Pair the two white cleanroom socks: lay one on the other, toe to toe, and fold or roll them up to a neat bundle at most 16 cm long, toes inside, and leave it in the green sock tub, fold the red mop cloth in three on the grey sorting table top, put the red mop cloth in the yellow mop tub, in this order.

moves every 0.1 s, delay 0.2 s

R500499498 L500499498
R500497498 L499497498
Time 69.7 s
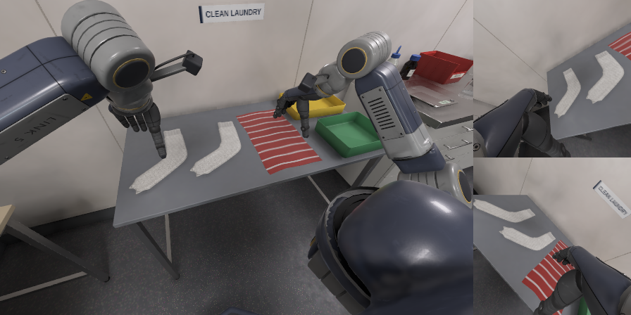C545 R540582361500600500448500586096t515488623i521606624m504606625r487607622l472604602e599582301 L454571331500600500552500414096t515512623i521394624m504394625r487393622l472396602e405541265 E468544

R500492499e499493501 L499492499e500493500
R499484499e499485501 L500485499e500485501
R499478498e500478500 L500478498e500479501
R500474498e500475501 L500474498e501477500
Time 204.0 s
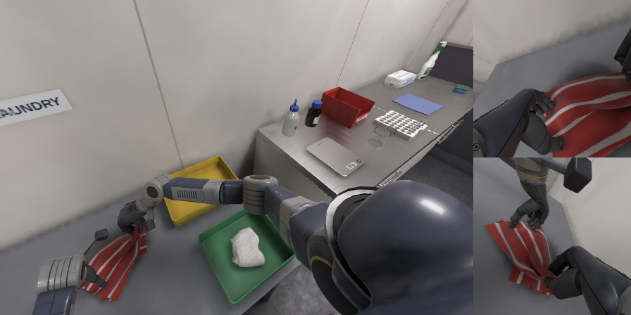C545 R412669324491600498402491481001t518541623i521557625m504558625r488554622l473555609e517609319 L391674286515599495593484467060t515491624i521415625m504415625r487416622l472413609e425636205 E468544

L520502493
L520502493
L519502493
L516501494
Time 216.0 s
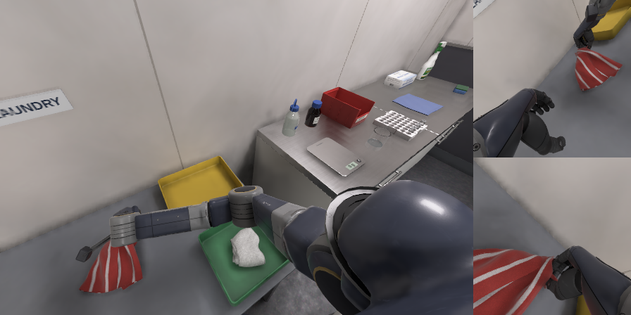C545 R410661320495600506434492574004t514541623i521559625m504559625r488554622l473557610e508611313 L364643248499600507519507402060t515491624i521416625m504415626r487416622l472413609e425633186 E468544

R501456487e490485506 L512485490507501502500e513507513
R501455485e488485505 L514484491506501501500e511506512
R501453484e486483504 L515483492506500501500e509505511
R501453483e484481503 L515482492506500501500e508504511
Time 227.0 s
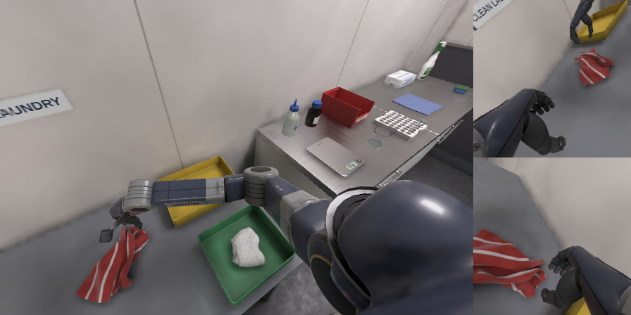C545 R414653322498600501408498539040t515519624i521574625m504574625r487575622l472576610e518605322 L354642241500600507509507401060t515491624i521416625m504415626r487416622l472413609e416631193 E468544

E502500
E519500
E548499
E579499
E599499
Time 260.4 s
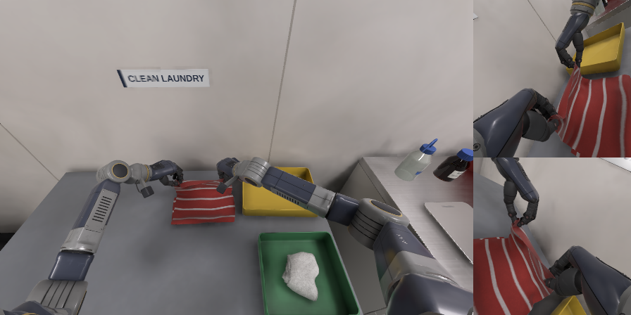C545 R489651363487597518442478578000t513540625i521551626m504551626r487547622l473549609e579606292 L443651360516597517434523429000t516457622i521442625m504443624r487446622l472444610e409625261 E500544

R501520477498500499500 L501520477498500501500
R501520479 L501520480
R501521482499500499500 L502520482498500501500
R501520484499500499500 L502519484
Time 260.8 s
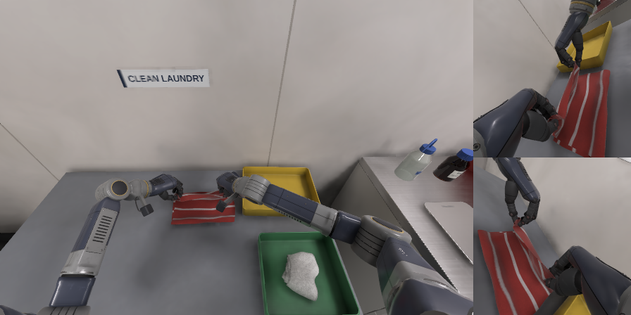C544 R489659354488598516441480578000t513540625i521551626m504551626r487547622l473549609e580611287 L443659352514598515433521429000t516457622i521442625m504443624r487446622l472444610e412629253 E500544

R501519486498500499500 L502519486499500501500
R501517487e500506493 L501518487499500502500
R501513490 L501513490
R500508493500500499500 L500507494499500501500
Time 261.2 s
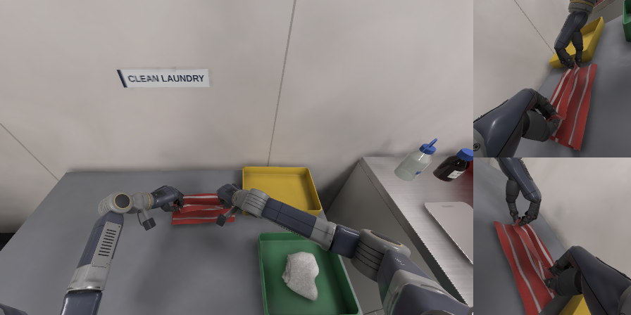C544 R489668347489598514441482579000t513540625i521551626m504551626r487547622l473549609e579617282 L444668345513598514433519428000t516457622i521442625m504443624r487446622l472444610e418633246 E500544

L500503497
hold
R501500499
hold
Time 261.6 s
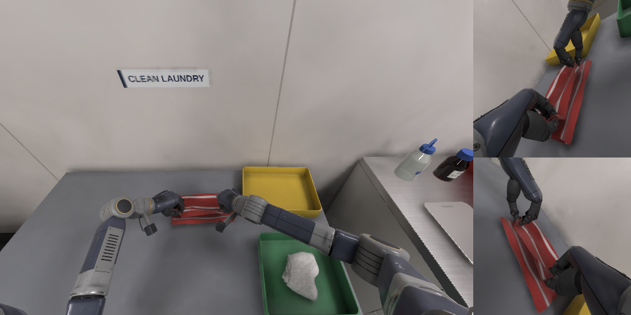C544 R489671345490598514441483579000t513540625i521551626m504551626r487547622l473549609e579619280 L444671343512599513433517428000t516457622i521442625m504443624r487446622l472444610e420635244 E500544

hold
hold
L500500498
R501499498499500500500t503513495i500493497m501497497r500502500l499502500 Lt500495498i500506498m500501500r500499500l500499500
Rt502506498i500498499m500500499r500505500l499505500 L500500497t500504501i500501500m500498501r500495500l500495500
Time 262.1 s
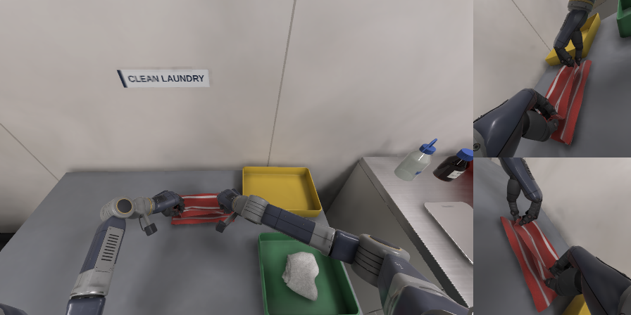C544 R489671345490598514441483579000t513540625i521551626m504551626r487547622l473549609e579619280 L443671343512599513433517428000t516457622i520442625m504443624r487446622l472444610e420635244 E500544

R501500498t502494499i500504498m500509499r500509500l500511500 L500499497499500501500t499509502i500498500m500496501r500493500l500494500
R501500497500500499500t502499500i500507501m500503500r500506500l500505500 L501499497t499512502i500495500m500494500r500492500l500492500
R501500497499500499500t503491499i500514499m500511500r500512500l500508500 L501500497t499511501i500494500m500495500r500494500l500494500
R501500497t501496500i500508500m500503500r500505500 L500500497499500500500t500506501r500496500
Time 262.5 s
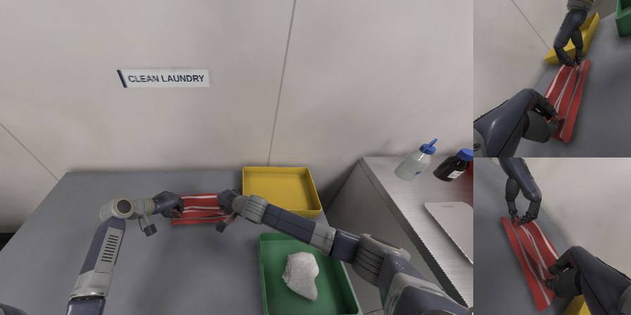C544 R489671344491599513441484579003t514537624i521553625m504557625r487555622l472557609e579619280 L443671342511599512433516428009t515464624i521441625m504440625r487440622l472438610e421635244 E500544

R501500497t500491500i500509499m500509500r500508500l500509500 L500500497t500505500i500495500m500496500r500495500l500495500
R501499497499500499500t499496500i500502500m500503500 L500500497499500501500t500504500i500496500m500496500r500495500l500495500
R501499497t500492500i500507500m500508500r500509500l500509500 L500499497t500505500i500495500m500495500r500495500l500494500
R501499497t500496500i500503500m500503500r500505500l500505500 L499499497m500496500r500496500
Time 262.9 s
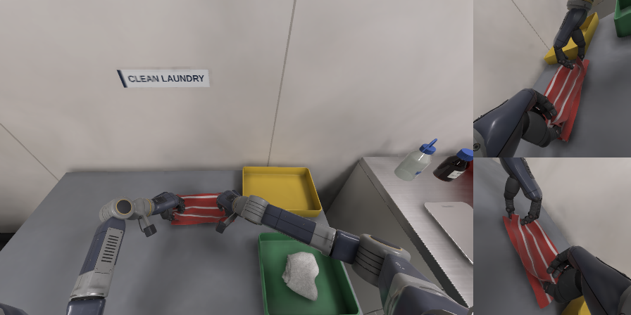C544 R490671343492599512441486579020t515530624i521564625m504564625r487563622l472565609e579619280 L443671341510599510432515428023t515472624i521434625m504435625r487434622l472432610e421635243 E500544

R502499496t500493500i500507500m500507500r500508500l500508500 L499499496t500505500i500495500m500494500r500495500l500495500
R503499495t500497500i500503500m500503500r500503500l500503500 L499499495
R503499495t500493500i500507500m500507500r500507500l500507500 L499498495t500506500i500494500m500494500r500494500l500494500
R503498495t500496500i500503500m500503500r500503500l500503500 L498497495m500497500r500497500l500496500
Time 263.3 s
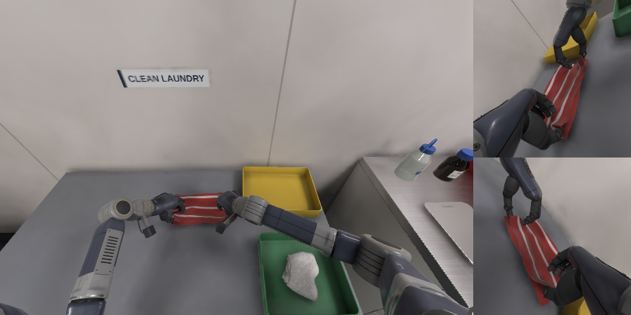C544 R490671342492599511441486579033t515523624i521571625m504571625r487572622l472574609e580619279 L442671340510599510432514428034t514477624i521429625m504428625r487428622l472426610e422635242 E500544

R502494495t500493500i500507500m500507500r500507500l501507500 L498494495500500501500t501506500i500494500m500494500r500494500l500494500
R502490495499500499500t500496500i500503500m500503500r500503500l501503500 L499490495499500501500m500497500r500497500l500497500
R502486496498501498500t500494500i500506500m500506500r500506500l500506500 L501486496498499501500t500506500i500495500m500495500r500494500l500495500
R501484497498502498500t500497500i500503500m500503500r500503500l500503500 L501484497498496502500t500504500r500497500
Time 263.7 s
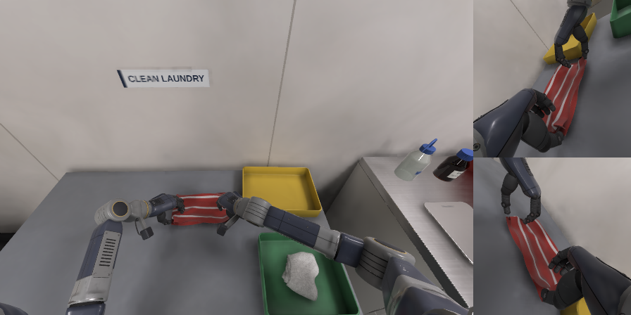C544 R491669340492599511441487579045t515517624i521577625m504577625r487578622l473580609e581619279 L442669338509599510432513428046t515483624i521423625m504422625r487422622l472420610e422636241 E500544

R499487499498505499500t500495500i500505500m500505500r500504500l500504500 L502487499498491502500t500504500i500496500m500496500r500496500l500496499
R498492501498508499500e492499506 L504492501498487501500t500503500i500497500m500497500r500497500l500497500e505502498
R497497501498509499500t500497500i500503500m500503500r500503500l500503500e489501506 L505496502498485501500e509503497
R497498502499510499500t500497500i500502500m500502500r500503500 L505498503499483501500t500502500i500498500m500498500r500498500l501498500e512504497
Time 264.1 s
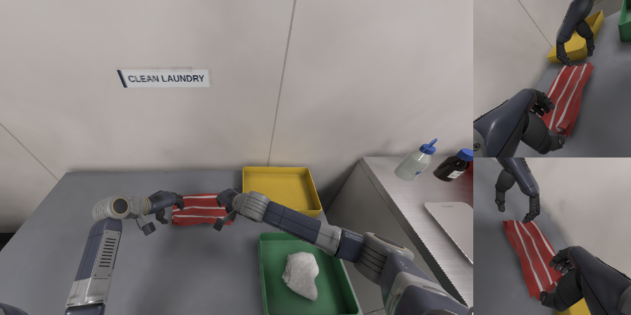C544 R491664340495600508446491584055t515512624i521582625m504582625r487582622l473584609e580618281 L442664338506600507441509420055t515488624i521418625m504418625r487418622l472415609e423636241 E500544

R497499502499510499500 L506499503499483501500
R497499502499509499500i500501500m500501500l500501500 L505499503499485501500m500498500r500499500
R498499501499507500500 L504499502499489501500t500501500
R499499500500504500500 L502499501499493501500
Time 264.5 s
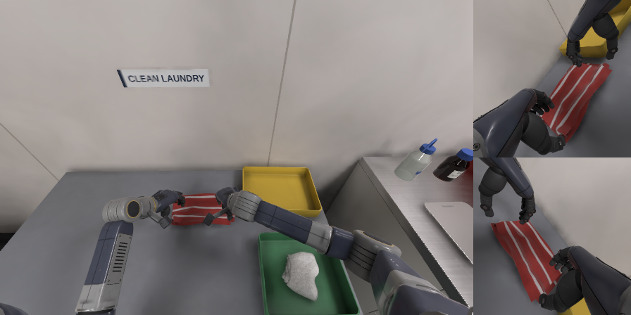C544 R490663341498600506459493591059t515509624i521584625m504584625r487585622l472586609e574619283 L444663340503600506463507408058t515490624i521417625m504416625r487416622l473413609e429638240 E500544

R500499500500502500500 L501499500500497500500
hold
hold
R500503498501500500500 L501503498501500500500
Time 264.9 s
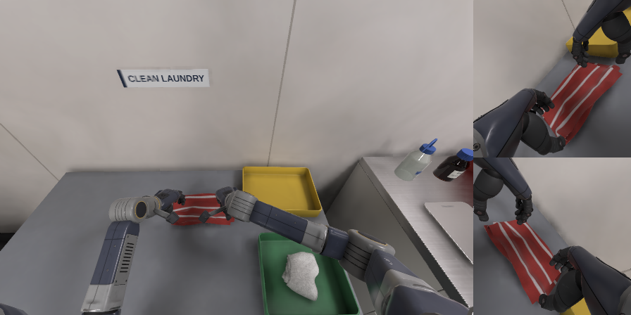C544 R489663342498600506463494593060t515509624i521584625m504584625r487585622l472587609e573619283 L445663340502600506469506405059t515490624i521416625m504415625r487416622l473413609e430638240 E500544

R498507496502500500500 L501507497502500500500
R497513494503500501500 L500513495502500500500
R496518493503500502500 L500518495503500499500
R497520494502500501500e499506492 L500519496503500499500
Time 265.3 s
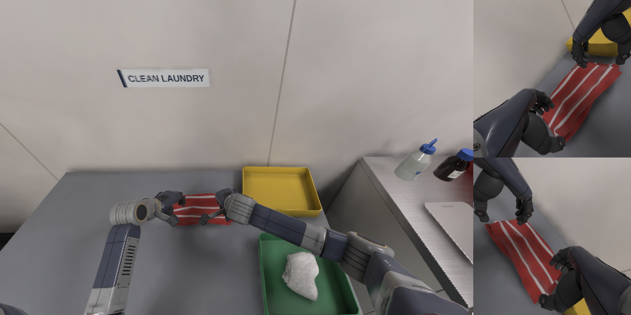C544 R488666341497600508463491592060t515509624i521584625m504584625r487585622l472587609e573621281 L445666339502600508469508405060t515490624i521416625m504415625r487416622l473413609e434639237 E500544

R498518496502500501500 L500518497
R499514498 L500514498
R500510499 L500510498
R501506500 L500506498
